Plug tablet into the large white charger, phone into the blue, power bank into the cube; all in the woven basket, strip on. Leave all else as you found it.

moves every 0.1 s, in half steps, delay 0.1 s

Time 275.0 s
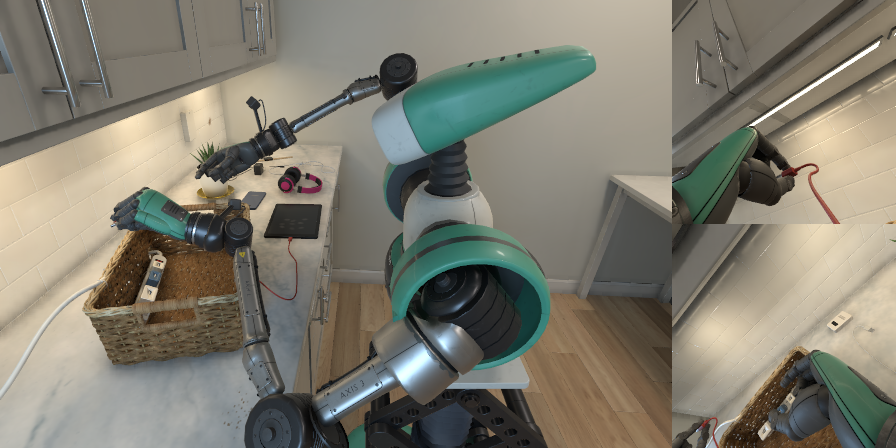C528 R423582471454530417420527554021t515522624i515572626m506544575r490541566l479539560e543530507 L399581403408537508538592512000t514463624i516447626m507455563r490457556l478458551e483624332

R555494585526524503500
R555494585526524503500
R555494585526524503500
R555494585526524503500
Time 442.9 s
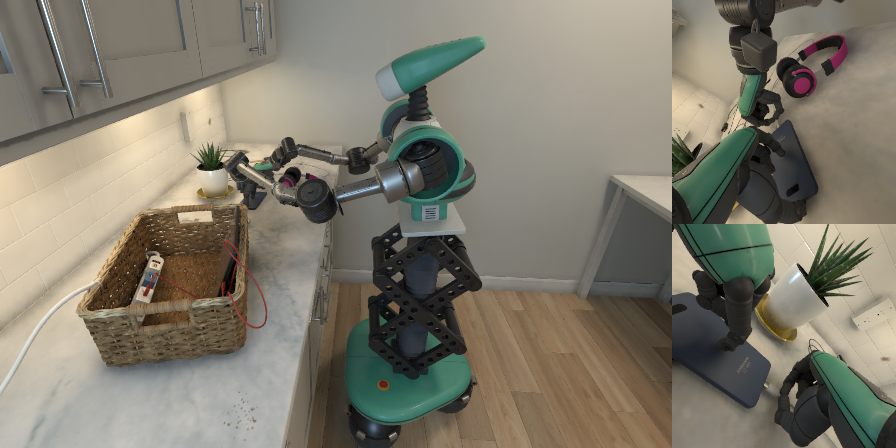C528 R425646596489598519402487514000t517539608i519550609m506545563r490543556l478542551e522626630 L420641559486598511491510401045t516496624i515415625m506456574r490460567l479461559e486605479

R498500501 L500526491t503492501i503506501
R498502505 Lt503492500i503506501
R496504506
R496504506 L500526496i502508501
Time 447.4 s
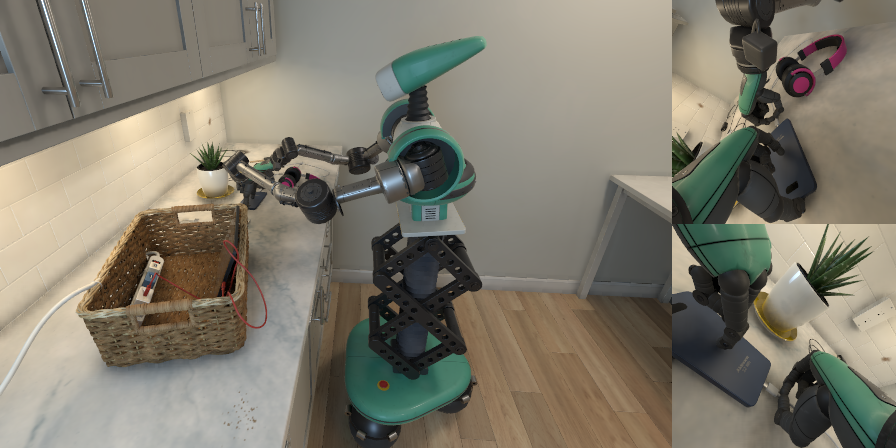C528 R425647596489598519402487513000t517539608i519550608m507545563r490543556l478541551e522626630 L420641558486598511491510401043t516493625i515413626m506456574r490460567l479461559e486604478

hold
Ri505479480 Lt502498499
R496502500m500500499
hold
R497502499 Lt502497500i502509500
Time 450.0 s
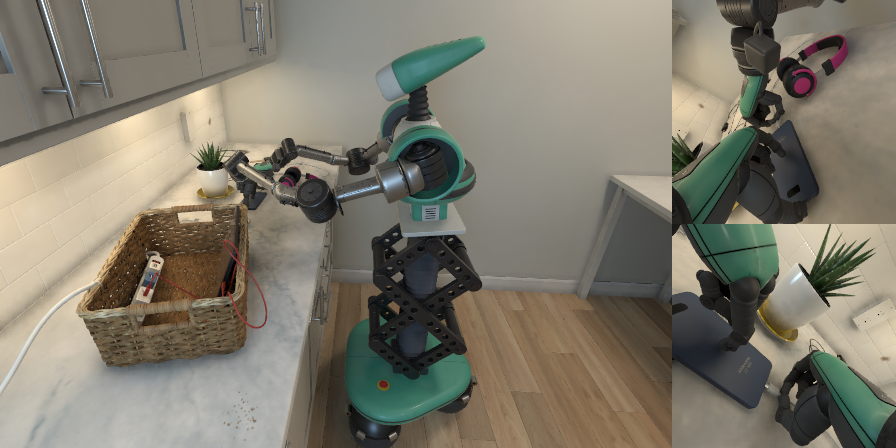C528 R425647595489598519402487514000t516541608i519551609m507545562r490543556l478541551e522627629 L420641559486598511491510401045t517497624i516417626m506456574r490460567l479461559e486604479

R498502481
R499502487 L501528502t503484500i501494500
R497502493 L501528497t503484500i501494500
R496502500 L500526496t503484499i501494500
R495500504 L501526497i501495500
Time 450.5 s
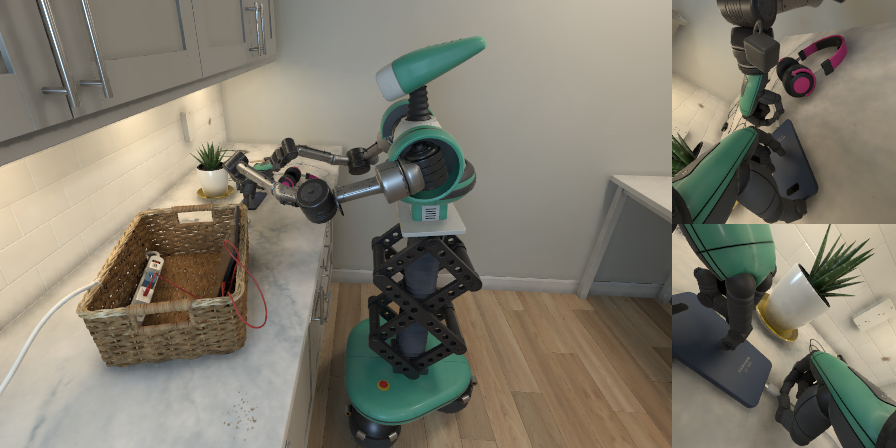C528 R425647595489598519402487513000t516541608i519551609m507545562r490543556l478541551e522627629 L420641558486598511491510401043t517493625i515413626m506456574r490460567l479461559e486604478

hold
R497502503 Lt503490500i501499500
Lt503492500i501501500
R496502502 Lt503493500i501502500
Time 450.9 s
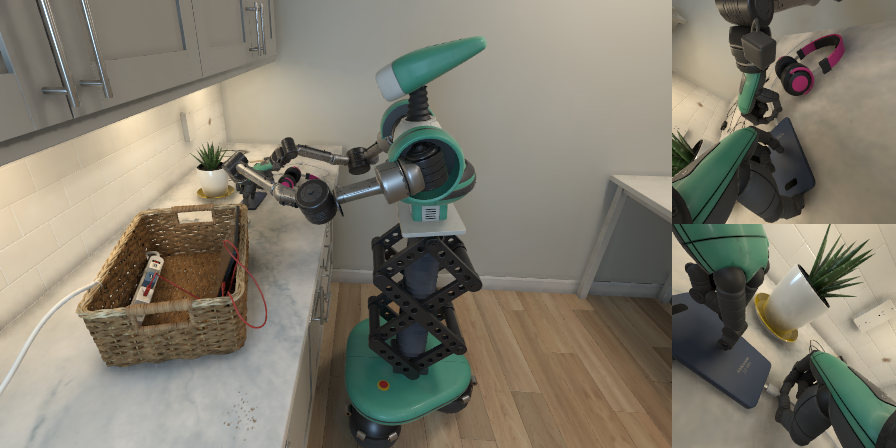C528 R425647595489598519402487513000t517541608i519551609m507545562r490543556l478541551e522627630 L420642557486599510491509401041t517489624i515409625m506456574r490460567l479461559e486604478

R497502499 Lt502494500
Lt502494500i501503501
Lt502495500i501504501
Lt502495500
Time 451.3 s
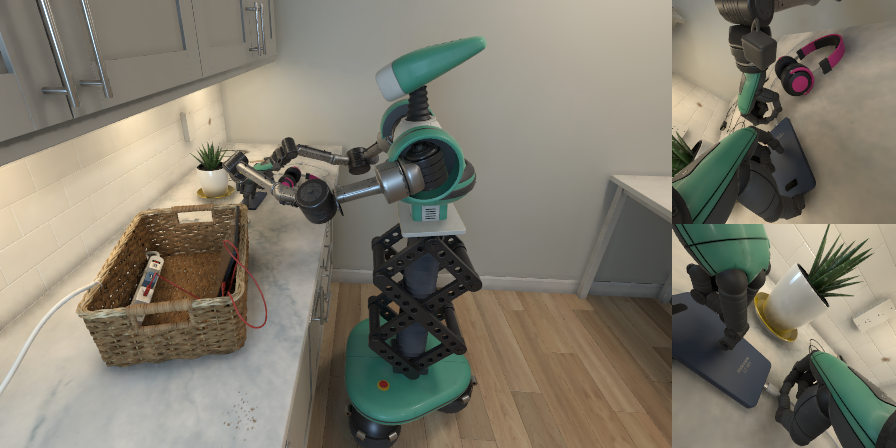C528 R425647595489598519402487513000t517541608i519551609m507545562r490543556l478541551e522627630 L420642558486599510490509401042t517490624i515410625m506456574r490460567l479461559e486604478

R496502500 Lt502496500i501504501
Li501504501
Lt502496500i501504501
R498502501 Lt502496500i501504501
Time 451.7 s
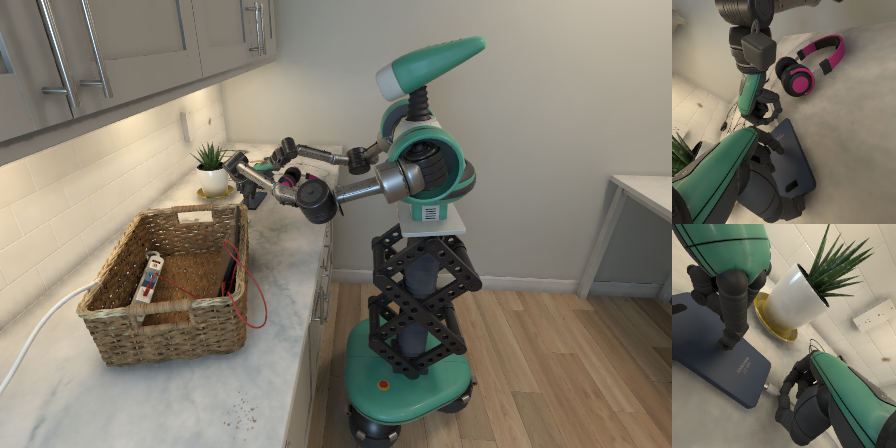C528 R425647596489598519402487513000t517541608i519551609m507545562r490543556l478541551e522627630 L420642558486598511490510401042t517491624i515411625m506456574r490460567l479461559e486605478

R497502503 Lt502497500i501505501
R498502505
hold
Lt502497500i501505500
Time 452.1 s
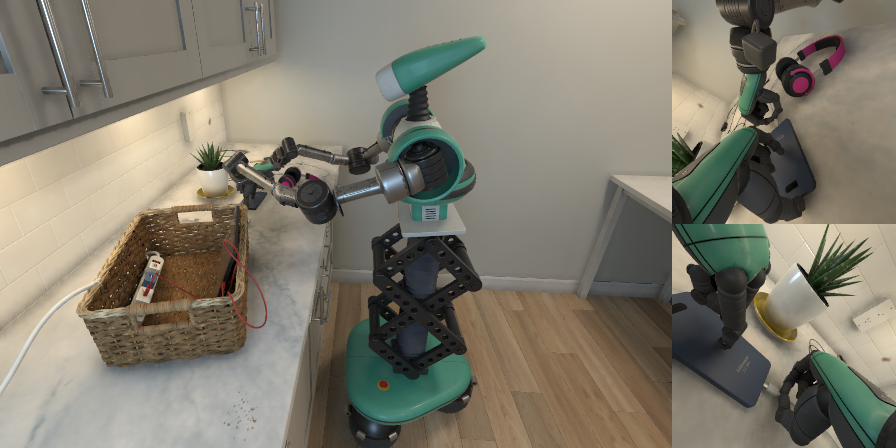C528 R425647596489598519402487513000t517541608i519551609m507545562r490543556l478541551e522627630 L421642558486598511490510401042t517492624i515412626m506456574r490460567l479461559e486605478

hold
R498502501 Lt502498500
hold
hold
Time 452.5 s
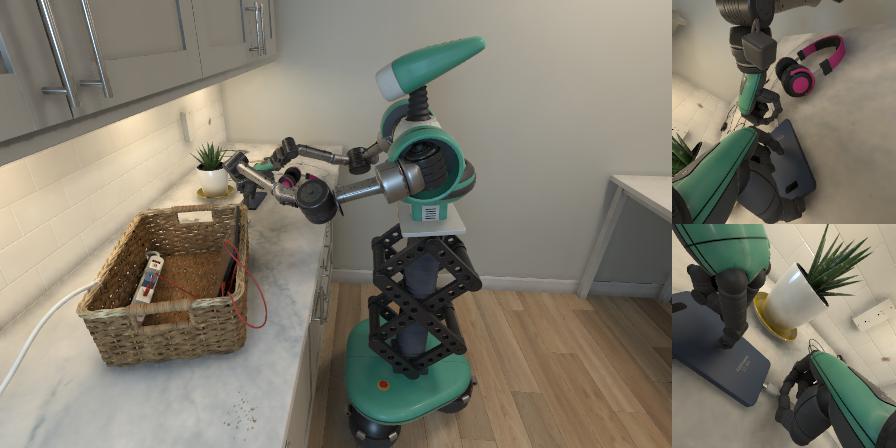C528 R426647596489598519402487513000t517541608i519551609m507545562r490543556l478541551e522627630 L421642558486598511490510401043t517492624i515412625m506456574r490460567l479461559e486605478

Rt505525478i506475477r500501499 Li502505500
Rt505522482i506478481m500501498r500501498l500501499
Rt504518486i505481485
Rt503515489i504484488m500501499
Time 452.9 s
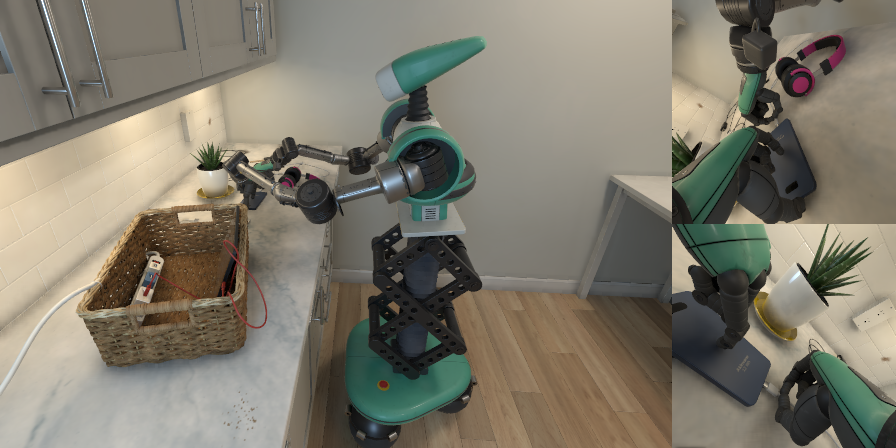C528 R426647596489598519402487513000t517540608i519551609m507546561r490544555l477542550e522627630 L420642558486598511490509401043t517493624i515412625m506456574r490460567l479461559e486605478

Rm500500501r499500500 Li502506501
Rl501500501 Lt502498501
Rr500500501
R496504500
Li502506501
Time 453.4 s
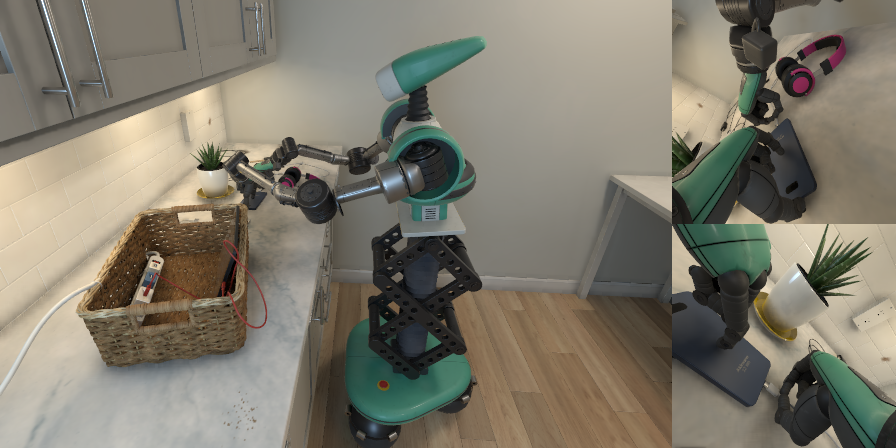C528 R425647596489598519402487513000t517540608i519550609m507546562r490543555l478542550e522627630 L420641558486598511490509401043t517493625i515413625m506456574r490460567l479461559e486604478

Rm500500501 L498526496
hold
hold
Lt501498500
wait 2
R498504501t502514490i503486489 Lt501499500
Rt502512491i503487490
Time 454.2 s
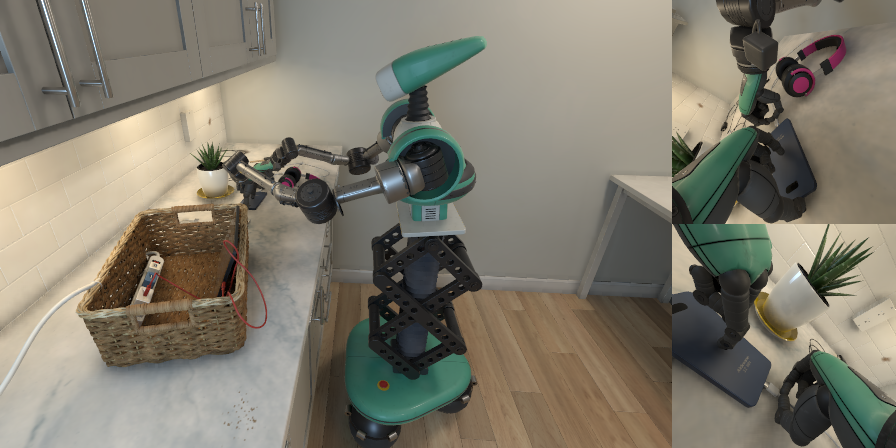C528 R425647596489598519402487513000t517540608i519550609m507546562r490544555l478542551e522627630 L420641558486598511491510401043t517493624i515412625m506456574r490460567l479461559e486604478

R496504502t502512492i503488491
R496504502t502511493i502489492
Rt502511493
Ri502490493
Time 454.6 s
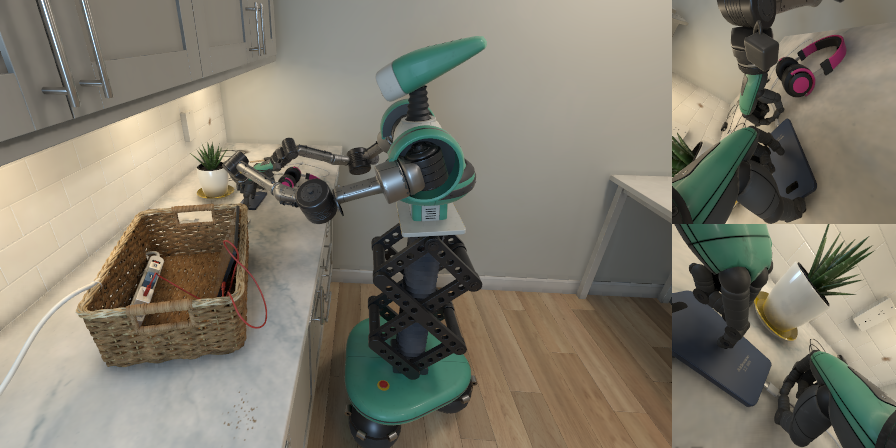C528 R426647596489598519402487513000t517539608i520550609m507546563r490544555l478542551e523627630 L420641558486598511491510401043t517493624i515413625m506456574r490460567l479461559e486605478

Rt502510494
Li501506501
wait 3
R497504497
hold
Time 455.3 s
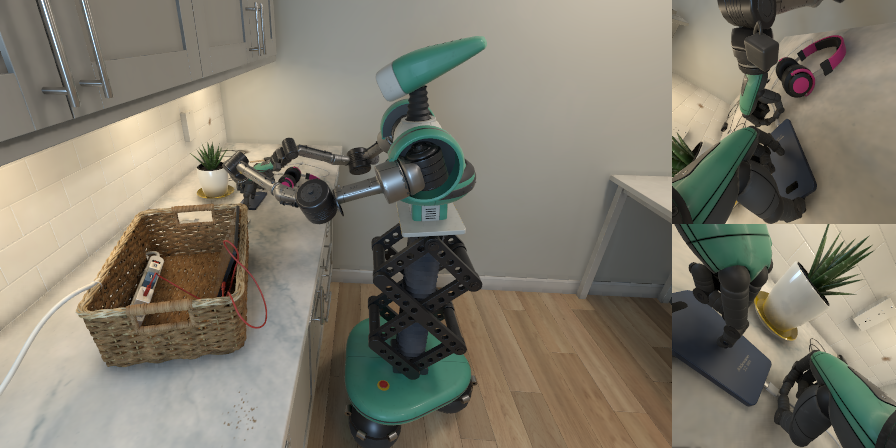C528 R426647596489598519402487513000t517539608i520550609m507546563r490544555l478542551e523627630 L421641558486598511490510401043t517493624i515413626m506456574r490460567l479461559e486605478

R496504495 L499526498i502506500
R497502493t502512493i502488492 L500526500
R498502490t502513491i502487490 L499526503
R497502488t502515490i503486489 Lt502498500
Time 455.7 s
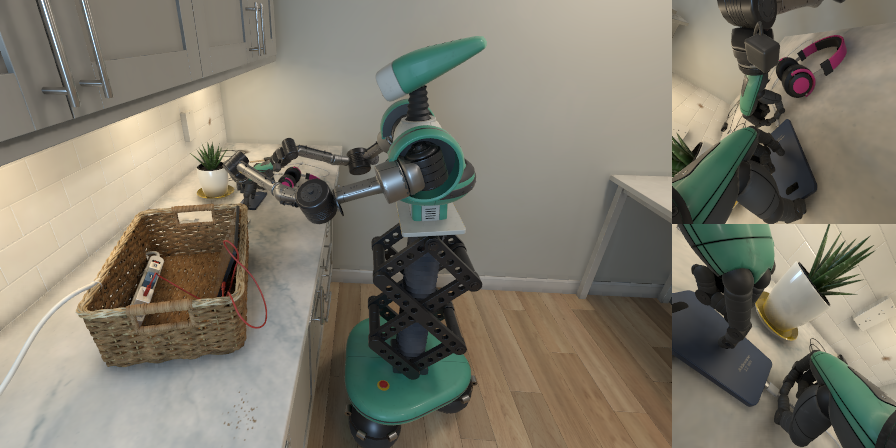C528 R426647596489598519402487514000t517539608i520550609m507546563r490544555l478542551e522627629 L421641559486598511490510401045t517495624i515415625m506456574r490460567l479461559e486605479

Rt503516489i504484488 L500526500
Rt503518488i504483487 Li502503501
R497502488 Lt502495500i502502501
Lt502494500i502501501
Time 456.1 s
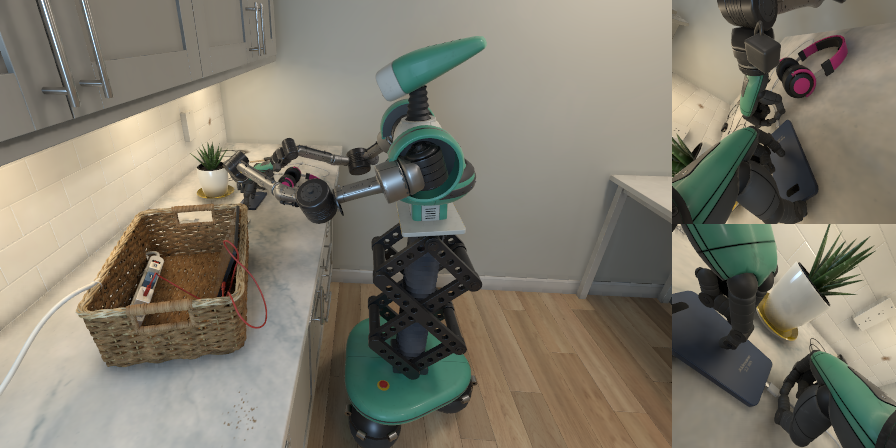C528 R426647595489598519402487514000t517539608i519550609m507546563r490544555l478542551e522627629 L421641559486598512490510401045t517496624i515416625m506456574r490460567l479461559e486605479

Lt502493500i502500500
R497502493 L498526496
R497502497 L500526496t501493500i501500500
R496502500 L500526496t501493500i501500501
R496502502 L499526494
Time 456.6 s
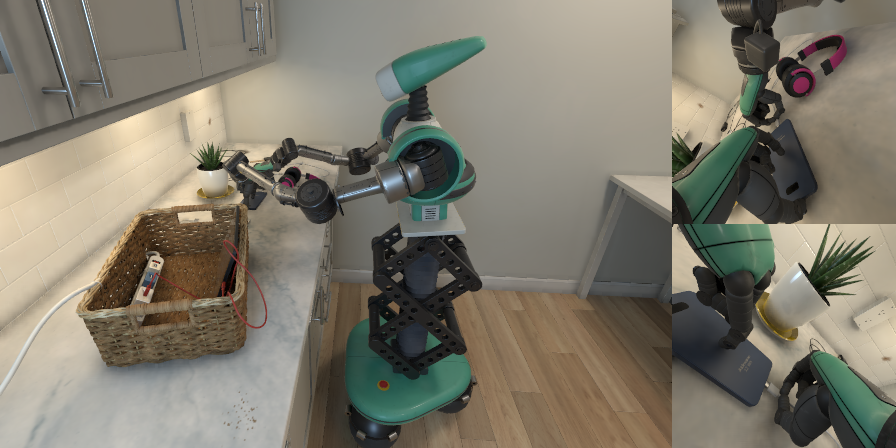C528 R426647595489598519402487513000t517539608i519550609m507546563r490544555l478542551e522627630 L420642558486598511491510401044t517494624i515413625m506456574r490460567l479461559e486605478

R497504503 Lt502494500
Lt502495501
R495504503
Li502505501
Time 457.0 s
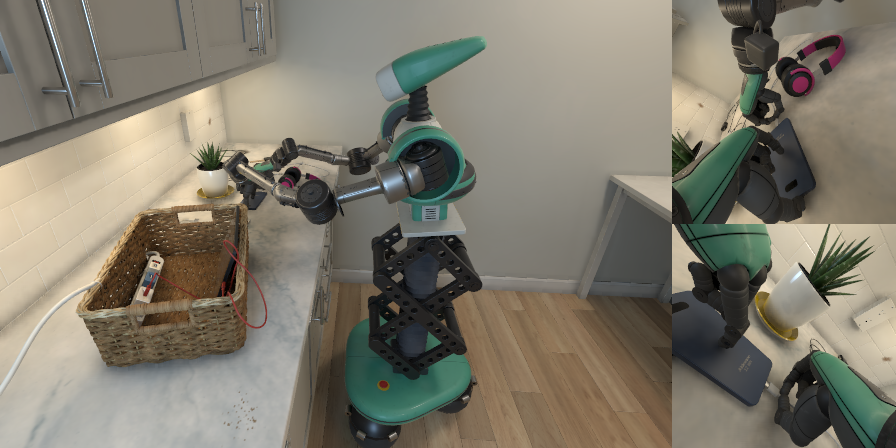C528 R425647596489598519402487513000t517539608i519550609m507546563r490544555l478542551e523627630 L420642558486598511491510401043t517491624i515411625m506456574r490460567l479461559e486605478

hold
Lt502497500
Li502505500
Lt501498500
Li501506500
hold
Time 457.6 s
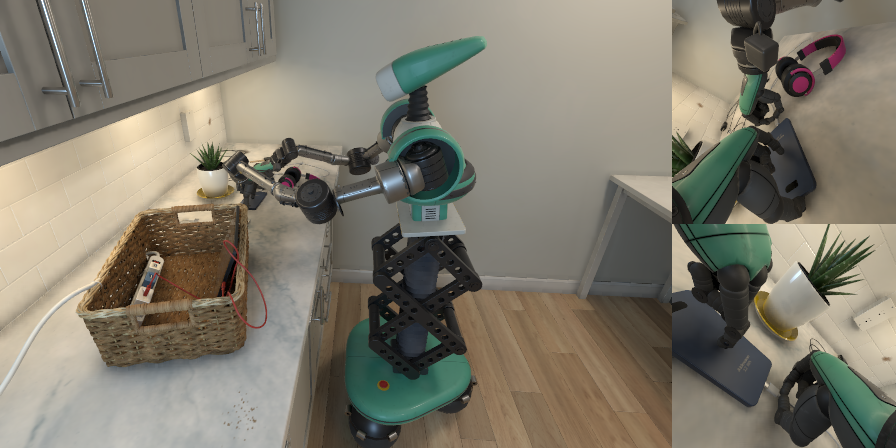C528 R425647596489598519402487513000t517539608i519550609m507546563r490544555l478542551e523627630 L420642558486598511491509401043t517492624i515412625m506456574r490460567l479461559e486605478

hold
R496504502 Li502506501
hold
Lt501498500
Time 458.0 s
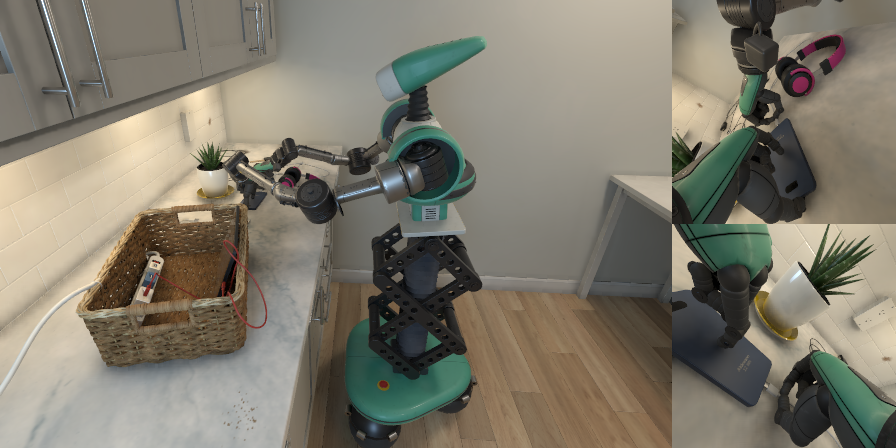C528 R425647596489598519402487513000t517539608i519550609m507546563r490544555l478542551e523627630 L421642558486598511490509401043t517493624i515412625m506456574r490460567l479461559e486605478

Li502507501
hold
hold
hold
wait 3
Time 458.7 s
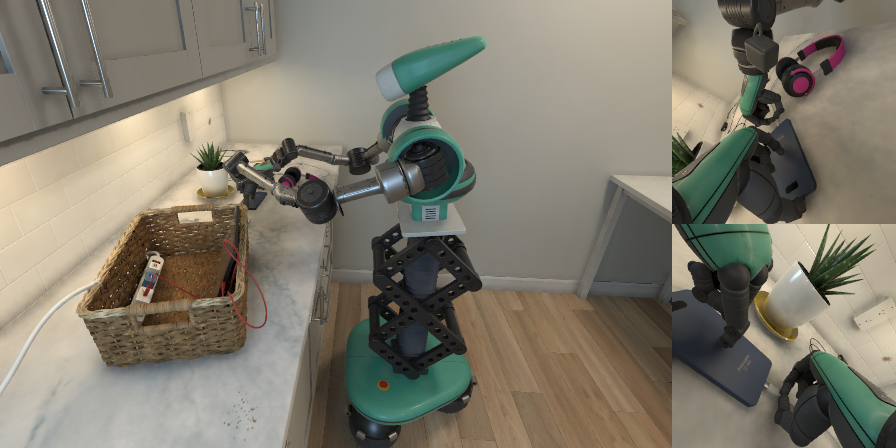C528 R425647596489598519402487513000t517539608i519550609m507546563r490544555l478542551e523627630 L421642558486598511490510401044t517493624i515412625m506456574r490460567l479461559e486605478

hold
hold
Li502507501
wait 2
Li502507500
hold
Lt501498501
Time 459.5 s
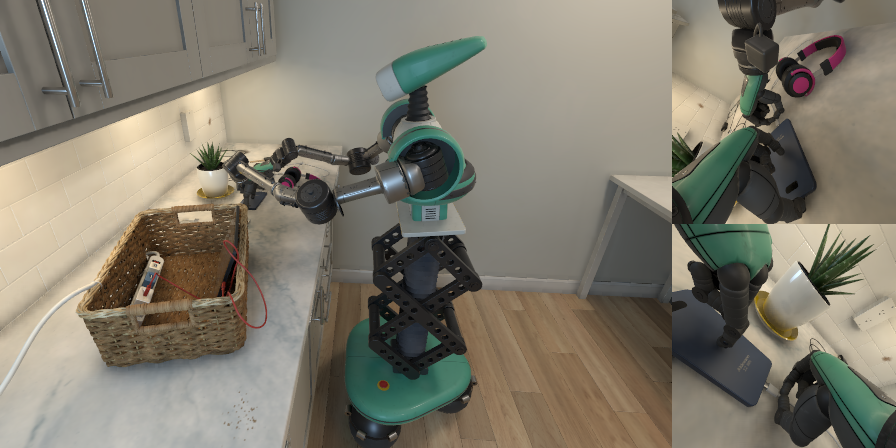C528 R425647596489598519402487513000t517539608i519550609m507546563r490544555l478542551e523627630 L421641558486598511490510401044t517493624i515412626m506456574r490460567l479461559e486605478

hold
hold
hold
L498526496i502507501
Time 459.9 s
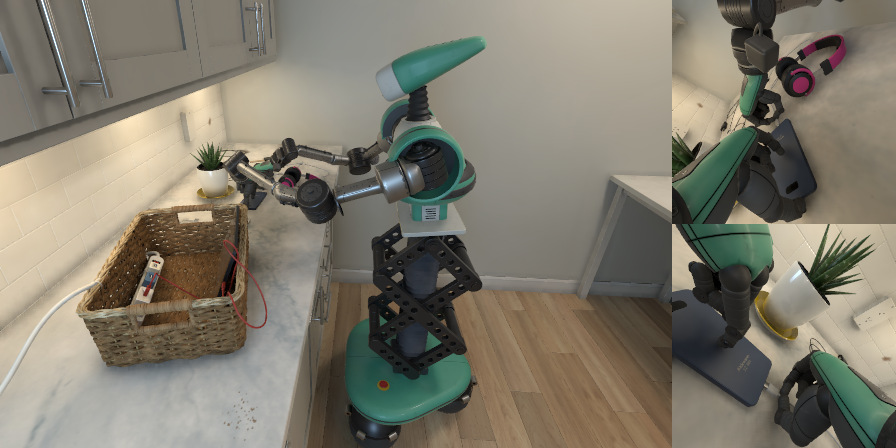C528 R425647596489598519402487513000t517539608i519550609m507546563r490544555l478542551e523627630 L421641558486598511491509401044t517493625i515413625m506456574r490460567l479461559e486604478

hold
hold
Lt501498500
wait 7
Lt501498499i502507500
hold
hold
hold
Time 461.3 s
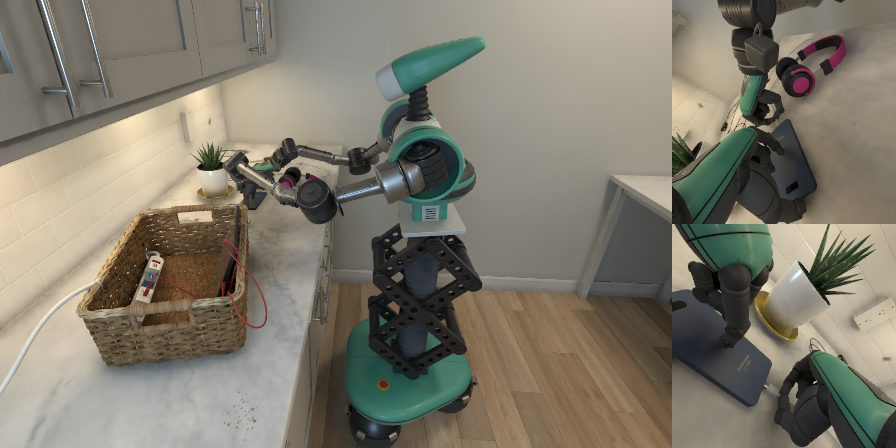C528 R425647596489598519402487513000t517539608i519550609m507546563r490544555l478542551e523627630 L420642558486598511490510401044t517494623i515413625m506456574r490460567l479461559e486605478

hold
hold
Lt502497501
hold
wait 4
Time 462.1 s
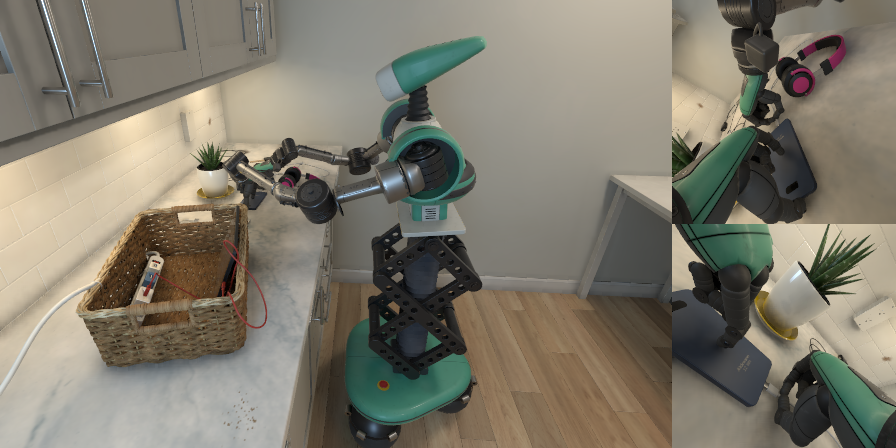C528 R425647596489598519402487513000t517539608i519550609m507546563r490544555l478542551e523627630 L420642558486598511490510401044t517494624i515413625m506456574r490460567l479461559e486605478

hold
Lt502497500
hold
Li503507501
R496502502 Lt501496500
Lt501496501
Lt501496501i502508501
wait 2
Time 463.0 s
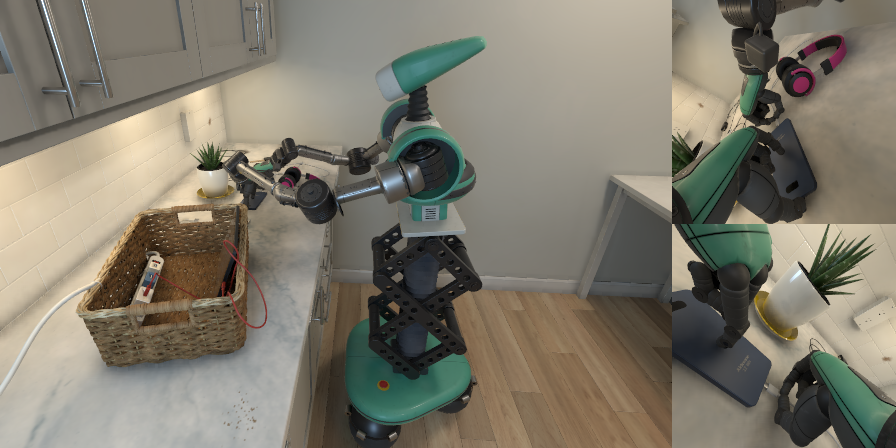C528 R425647596489598519402487513000t517539608i519550609m507546563r490544555l478542551e523627630 L420641558486598511491510401043t518493625i516412626m506456574r490460567l479461559e486605478

Lt501497500
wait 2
Li501508501
hold
Lt501497500
hold
Li502508500
hold
Lt501498500
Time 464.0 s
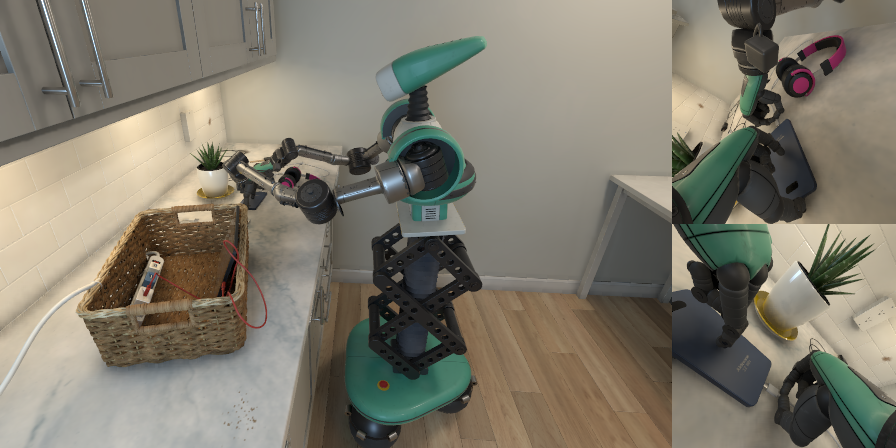C528 R425647596489598519402487513000t517539608i519550609m507546563r490544555l478542551e523627630 L421641558486598511490510401044t517493624i515413626m506456574r490460567l479461559e486605478

Li502508500
hold
hold
hold
Lt501497500
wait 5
Lt501496500i502507500
hold
hold
hold
Li502508501
hold
Lt502496501
hold
hold
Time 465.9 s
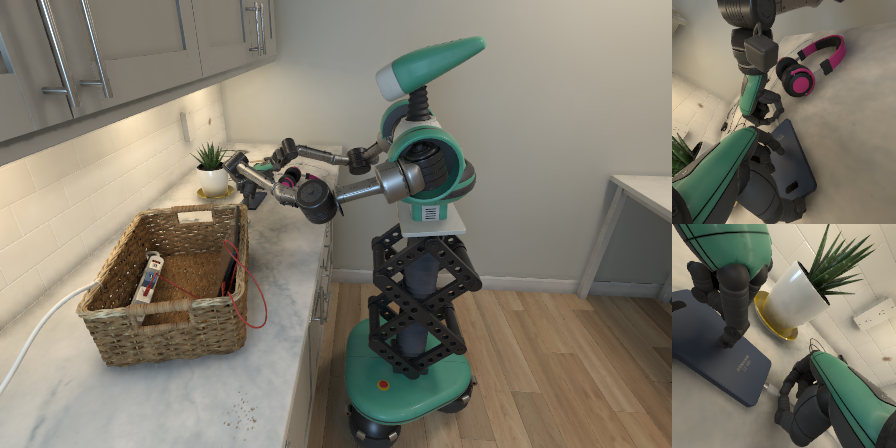C528 R425647596489598519402487513000t517539608i519550609m507546563r490544555l478542551e523627630 L420641558486598511491510401044t517493624i515412625m506456574r490460567l479461559e486605478

hold
Lt501496500
hold
hold
hold
Lt501497500i502509501
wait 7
Li502508500
hold
R496502500
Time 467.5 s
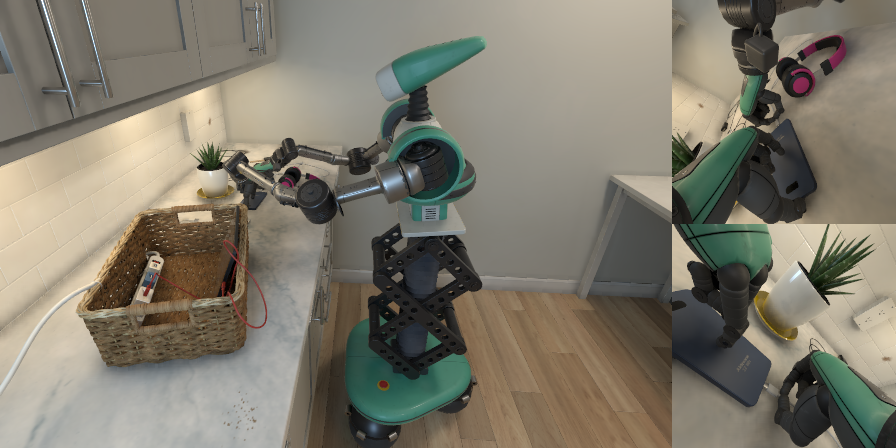C528 R425647596489598519402487513000t517539608i519550609m507546563r490544555l478542551e523627630 L420641558486598511491510401044t517493624i515413625m506456574r490460567l479461559e486605478

hold
R496500500
hold
hold
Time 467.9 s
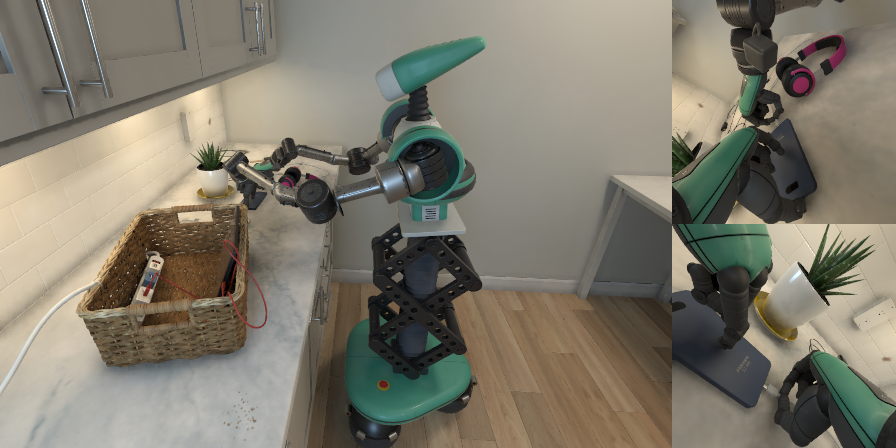C528 R425647596489598519402487513000t517539608i519550609m507546563r490544555l478542551e522627630 L420642558486598511491510401044t517494624i515413625m506456574r490460567l479461559e486605478

R498502501
hold
hold
hold
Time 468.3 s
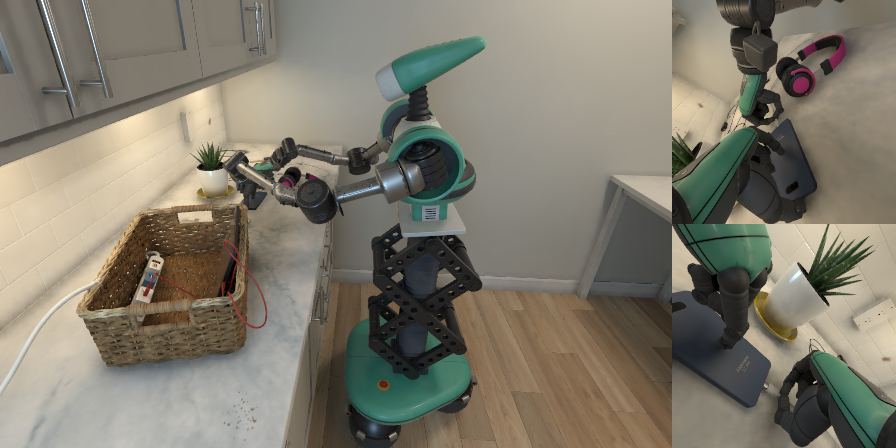C528 R425647596489598519402487513000t517539608i519550609m507546563r490544555l478542551e522627630 L420642558486598511491510401044t517494624i515413625m506456574r490460567l479461559e486605478

Lt501496501
hold
hold
hold
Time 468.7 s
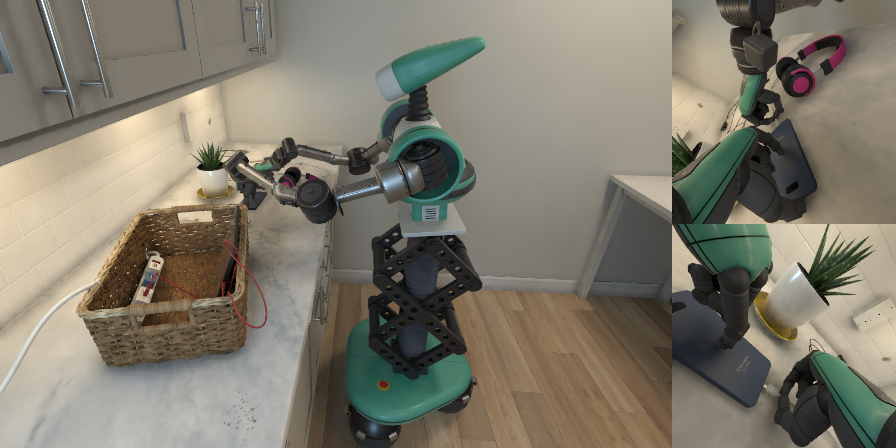C528 R425647596489598519402487513000t517539608i519550609m507546563r490544555l478542551e522627630 L420641558486598511491509401044t517493625i515413625m506456574r490460567l479461559e486604478

Lt501496500
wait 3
Lt501497500
hold
hold
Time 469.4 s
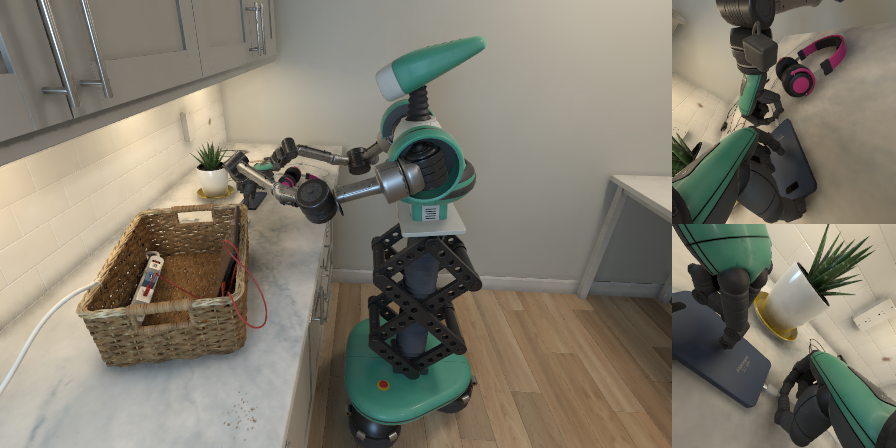C528 R425647596489598519402487513000t517539608i519550609m507546563r490544555l478542551e522627630 L421641558486598511490510401044t517493624i515413626m506456574r490460567l479461559e486605478

hold
hold
hold
hold
hold
hold
Li501508501
hold
hold
Lt502497500
hold
hold
hold
Li502508500
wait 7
Li502507501
hold
hold
hold
hold
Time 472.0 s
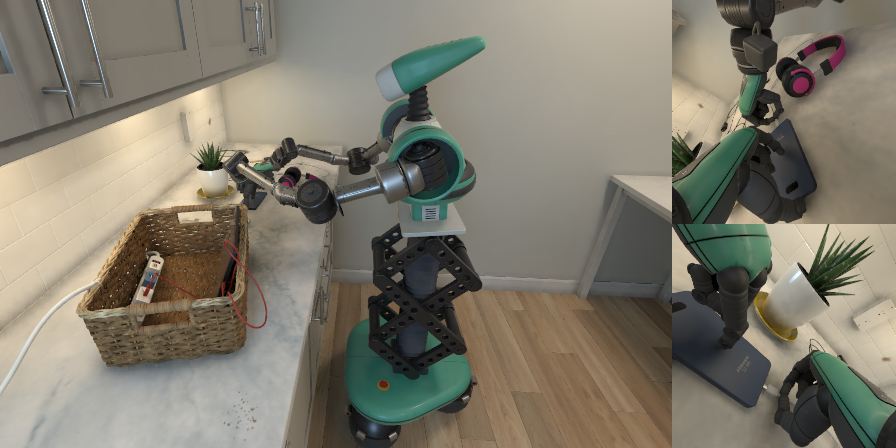C528 R425647596489598519402487513000t517539608i519550609m507546563r490544555l478542551e522627630 L420642558486598511490510401044t517494624i515413625m506456574r490460567l479461559e486605478

hold
hold
Li502508500
hold
hold
Lt501496500
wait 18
Lt501495501
hold
hold
hold
Li502508501
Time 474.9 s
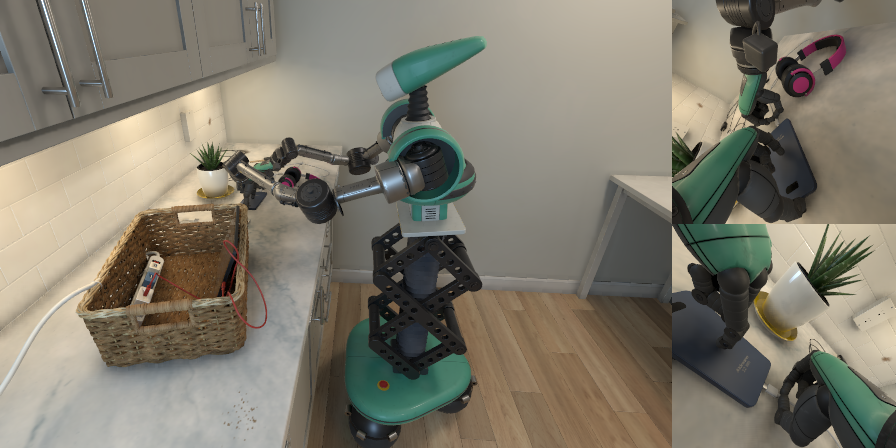C528 R425647596489598519402487513000t517539608i519550609m507546563r490544555l478542551e522627630 L421641558486598511491509401043t517493625i515412626m506456574r490460567l479461559e486604478

hold
hold
Lt501496500
hold
hold
Lt501497499
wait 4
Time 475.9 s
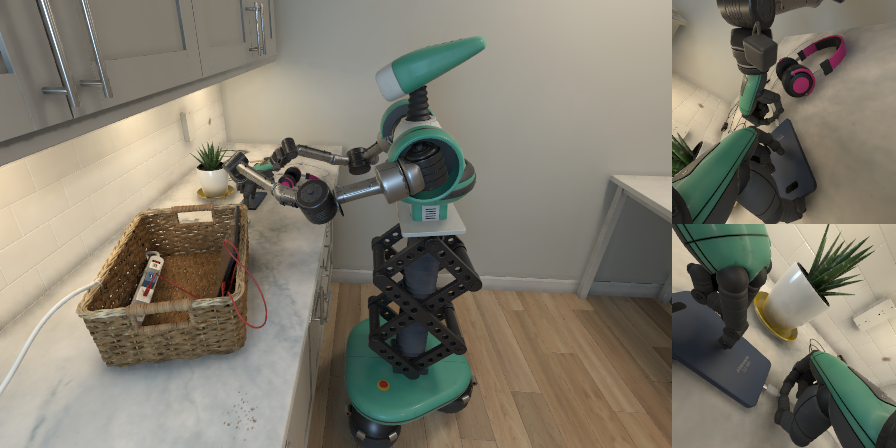C528 R425647596489598519402487513000t517539608i519550609m507546563r490544555l478542551e522627630 L420642558486598512490510401044t517493624i515412626m506456574r490460567l479461559e486605478

hold
Lt501497501
Li502509500
hold
Lt501496501
hold
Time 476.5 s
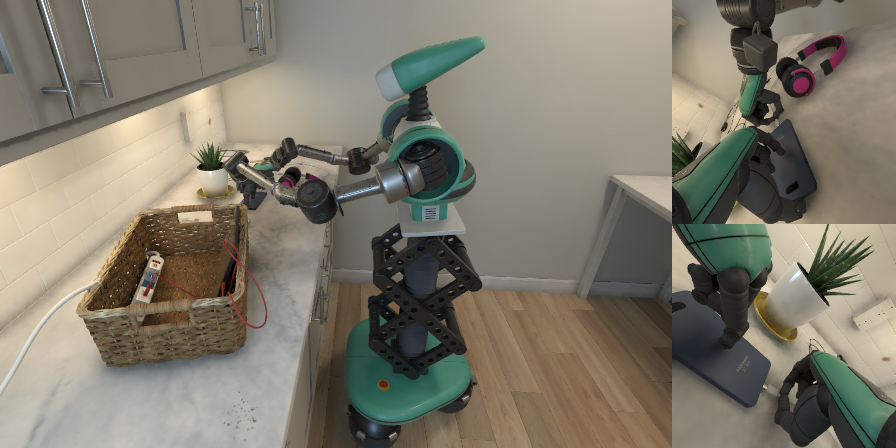C528 R425647596489598519402487513000t517539608i519550609m507546563r490544555l478542551e522627630 L421641558486598511491510401044t517494624i515413625m506456574r490460567l479461559e486605478

Lt501496500i502508500
hold
hold
hold
Li502508501
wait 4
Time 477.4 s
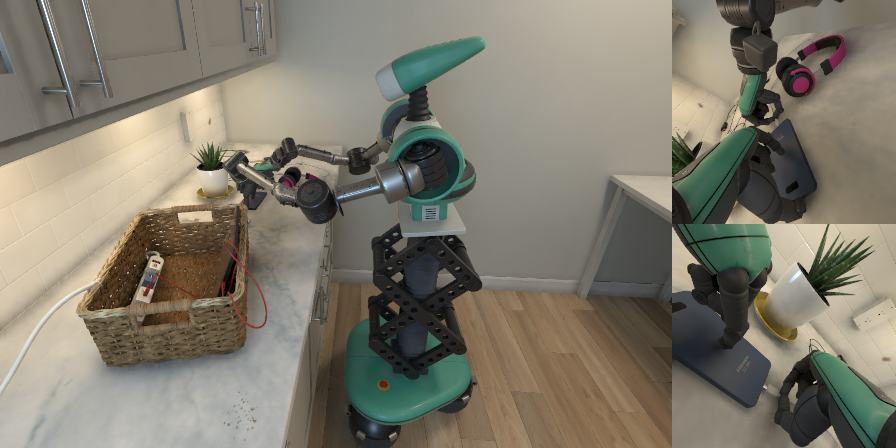C528 R425647596489598519402487513000t517539608i519550609m507546563r490544555l478542551e522627630 L420642558486598511491510401044t517493624i515413625m506456574r490460567l479461559e486605478

Lt501496500
hold
R496504502
hold
R496506502
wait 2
